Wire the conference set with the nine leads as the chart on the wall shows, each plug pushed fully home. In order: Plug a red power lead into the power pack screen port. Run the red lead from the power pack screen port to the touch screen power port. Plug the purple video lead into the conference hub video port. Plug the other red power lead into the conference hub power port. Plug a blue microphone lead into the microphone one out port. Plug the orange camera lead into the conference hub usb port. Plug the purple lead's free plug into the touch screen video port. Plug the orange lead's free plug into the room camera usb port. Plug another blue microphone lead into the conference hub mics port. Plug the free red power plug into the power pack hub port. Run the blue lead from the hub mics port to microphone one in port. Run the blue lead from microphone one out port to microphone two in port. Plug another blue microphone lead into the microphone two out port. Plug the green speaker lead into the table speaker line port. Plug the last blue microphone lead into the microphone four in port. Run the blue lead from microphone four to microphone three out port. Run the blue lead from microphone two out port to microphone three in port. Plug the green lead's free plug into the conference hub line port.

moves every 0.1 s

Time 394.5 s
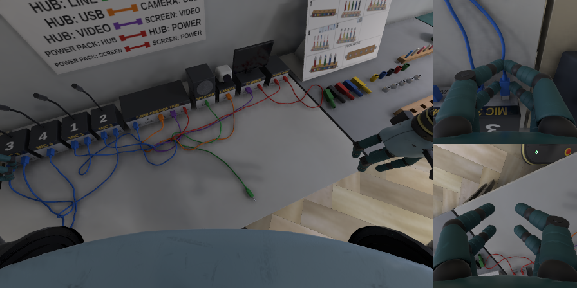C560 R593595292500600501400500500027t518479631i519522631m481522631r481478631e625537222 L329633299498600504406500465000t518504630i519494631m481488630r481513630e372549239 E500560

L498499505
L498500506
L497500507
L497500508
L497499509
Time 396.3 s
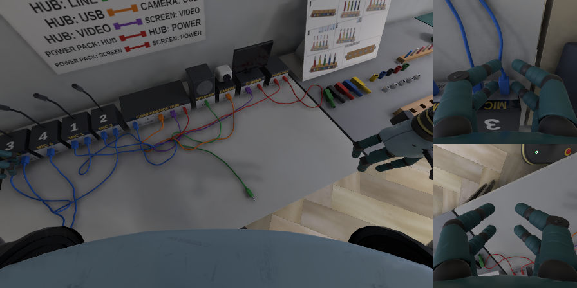C560 R593595292500600501400500500027t518479631i519522631m481522631r481478631e625537223 L328633303498600504406500465017t518520631i519486630m481481631r481519631e372551243 E500560

L501489500498500499500t500502500i500484501m500497500r500503500
L504478496496500499500i500494502m500502500r500499500
L509466485496500499500t500494499i500509499m500510498r500491498
L517458475498502499500t500497500i500504500m500502500r500497500
L536461471499511499500t500496499i500505499m500506499r500495499e503476451
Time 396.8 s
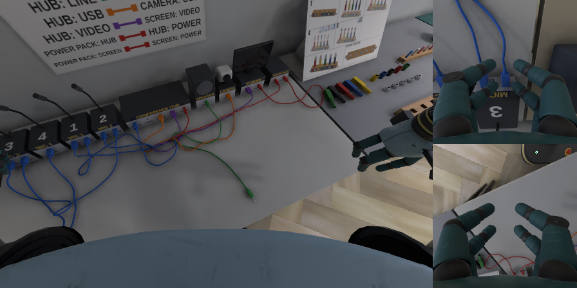C560 R593595292500600501400500500027t518479631i519522631m481522631r481478631e625537222 L330624299499600501406499466021t518519631i519481631m481483631r481517630e372547237 E500560

L556469473500523499500t500501500i500499500m500498500r500502500
L572482483500532499500r500502500
L579491492499536499500r500502501
L583497499499538499500r500501501
L583499502499538499500
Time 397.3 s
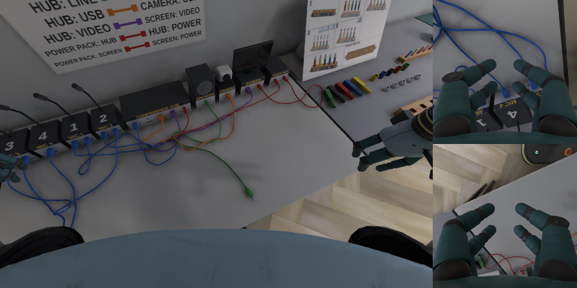C560 R592595292500600501400500500027t518479631i519522631m481522631r481478631e625537223 L358615293498600501400498508023t518519631i519481631m481481631r481519631e375538221 E500560

L583500503499538498500e500501498
L583500504499538498500
L583500506499538498500
L583501507500539498500
L583501509500538498500
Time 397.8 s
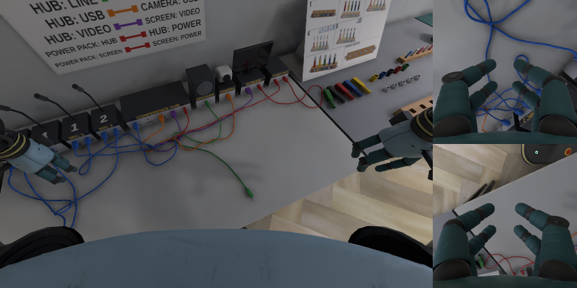C560 R592596292500600501400500500027t518479631i519522631m481522631r481478631e625537223 L393616295499600500420499560023t518519631i519480631m481481631r481519631e374540224 E500560

L583500510500538499500
L582500512500538499500
L582500512500538499500
L582500511500537499500
L582500508500536499500
